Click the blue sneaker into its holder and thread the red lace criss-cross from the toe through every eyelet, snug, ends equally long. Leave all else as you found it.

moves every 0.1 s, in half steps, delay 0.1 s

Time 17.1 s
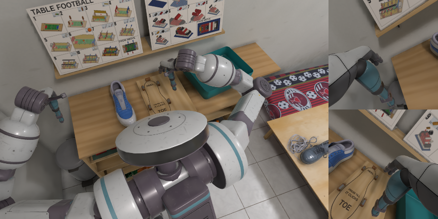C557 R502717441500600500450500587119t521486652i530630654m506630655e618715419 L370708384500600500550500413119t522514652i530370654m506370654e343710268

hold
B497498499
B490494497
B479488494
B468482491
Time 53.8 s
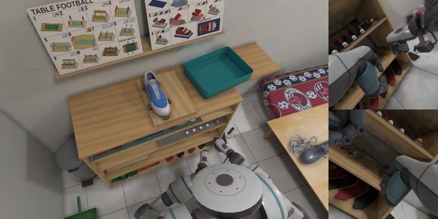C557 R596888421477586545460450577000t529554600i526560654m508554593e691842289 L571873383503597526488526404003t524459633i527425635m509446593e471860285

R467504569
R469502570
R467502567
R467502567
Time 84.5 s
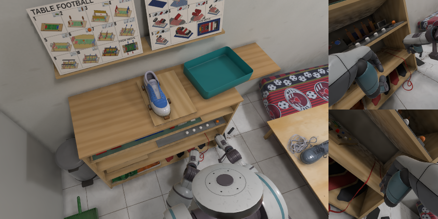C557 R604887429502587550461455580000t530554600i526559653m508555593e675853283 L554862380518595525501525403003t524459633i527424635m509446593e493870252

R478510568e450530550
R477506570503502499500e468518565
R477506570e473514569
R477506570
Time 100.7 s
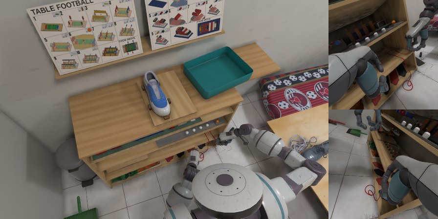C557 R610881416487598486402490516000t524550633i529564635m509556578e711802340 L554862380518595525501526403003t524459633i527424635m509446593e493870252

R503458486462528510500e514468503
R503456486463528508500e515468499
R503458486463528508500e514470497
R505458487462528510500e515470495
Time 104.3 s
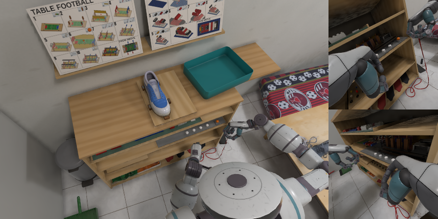C557 R610833408459575447420499560000t524550633i529564635m509556578e716779330 L554834380518595526501526404003t524459633i527424635m509446593e506849250

R500458500e492472493 L500460500e506452494
R499456502e492470493 L500456500e508452494
R500458500e492470493 L500458500e506452494
R500460500e492470493 L500458500e506452494
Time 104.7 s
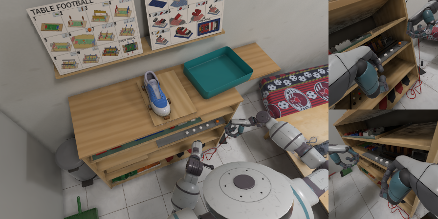C557 R610824408459575447420499560000t524550633i529564635m509556578e714773328 L554825380518595526501526404003t524459633i527424635m509446593e508839248

R500458500e492470493 L500458500e506452494
R499454502e493468495 L500456500e508452496
R500456500e493468495 L500458500e506454496
R500462500e493470495 L500462500e506454496
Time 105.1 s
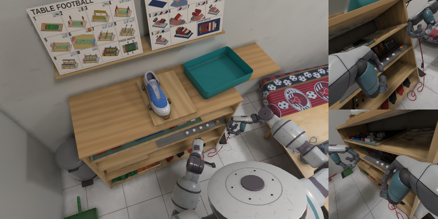C557 R610815408459575447420499560000t524550633i529564635m509556578e712767327 L554816380518595526501526403003t524459633i527424635m509446593e509829247

R500462500e491470495 L500460500e506454496
R500460500e491470495 L500458500e508454496
R500458500e493470495 L500458500e508454496
R500458500e493468495 L500458500e507456498
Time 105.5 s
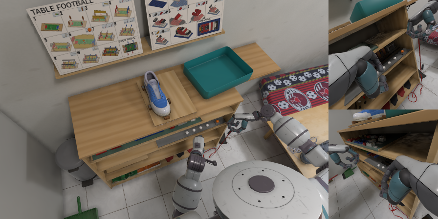C557 R610807408459575447420499560000t524550633i529564635m509556578e711761326 L554807380518595526501526404003t524459633i527424635m509446593e511819246

R498460499e493470495 L500460500e507456498
R498462499e493470495 L500462500e508458496
R500460500e493470495 L500460500e507458498
R502460501e493470495 L500460500e507458498
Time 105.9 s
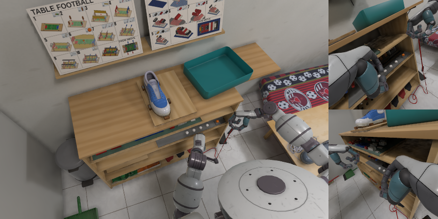C557 R610798408459575447420499560000t524550633i529564635m509556578e709754325 L554799380518595526501526404003t524459633i527424635m509446593e512810246

R500460500498500499500e491472495 L500462500e510458497
R500464500e491474497 L500466500e510458495
R500470500e489476494 L500470500e509460493
R500480500e491484495 L501478498498500499500e508470494
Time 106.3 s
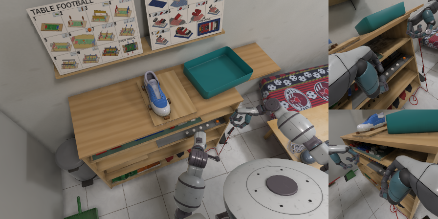C557 R610790408459574447420500560000t524550633i529564635m509556578e708748324 L554791380518595526501526404003t524459633i527424635m509446593e514802245

R501490498e493494495 L501488498e510484495
Re497502497 Le510496497
hold
hold
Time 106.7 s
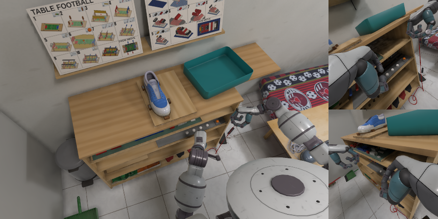C557 R610789407459574447420500560000t524550633i529564635m509556578e706747323 L554789380518595525501525403003t524459633i527424635m509446593e516797244

hold
hold
hold
hold
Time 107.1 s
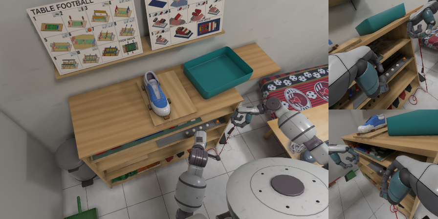C557 R610788407460574447420500560000t524550633i529564635m509556578e706747323 L554789380518595525501525403003t524459633i527424635m509446593e516797244

hold
hold
hold
hold
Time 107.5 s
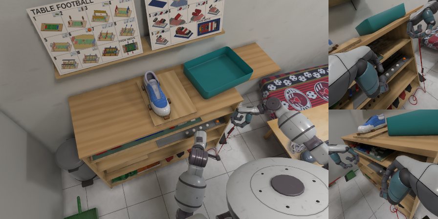C557 R610788407460574447420500560000t524550633i529564635m509556578e706747323 L554789380518595525501525403003t524459633i527424635m509446593e516797244

hold
hold
hold
hold
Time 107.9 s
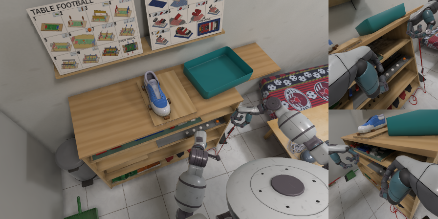C557 R610788407460574447420500560000t524550633i529564635m509556578e706747323 L554789380518595525501525403003t524459633i527424635m509446593e516797244

R473456492494504506500 L457474489501498479500
R445412482487510512500 L414448478501496456500t500504501i499496501
R430388475486512514500 L391434472502494446500t500508501i499492500
R431390473486510516500 L393434472503494446500t500511502i499490500
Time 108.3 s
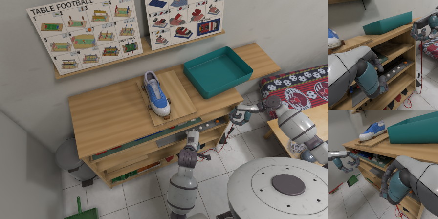C557 R603777405453569445423499564000t524550633i529564635m509556578e706746323 L544782377535590527508525404006t524461633i526422635m509446593e511797241

R432394476486510516500 L397436474503494446500t500508500i499492500
R433394478485510518500 L397438474501494445500
R432392478485510518500 L395440473501494445500t500502499
R430392475485510518500 L395440473503494446500e475494474
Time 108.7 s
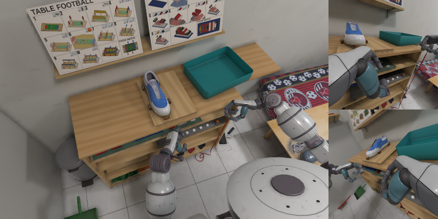C557 R588753400442557442428497569000t524550633i529564635m509556578e706745325 L524768371566569530521521405020t524470633i525413635m509446593e500796233

R430394475486512516500 L399442474503492446500e488496481
R432394476486512516500 L401442473503492446500e492498487
R434394476483510517500 L401442473503494446500e494498492
R432394476483510517500 L401442473503494446500e498498499
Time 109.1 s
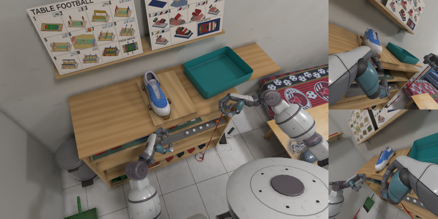C557 R573731395432545442434497575000t524550633i529564635m509556578e704745329 L504754366585539535532513406021t524471633i525413635m509446593e496795229

R430394475486510516500 L401442473503494446500
R432394476486512516500 L409448476501494449500e470492483
R432394476485512518500 L443468486501496468500e464490476
R432394476486512516500 L479488494500498487500
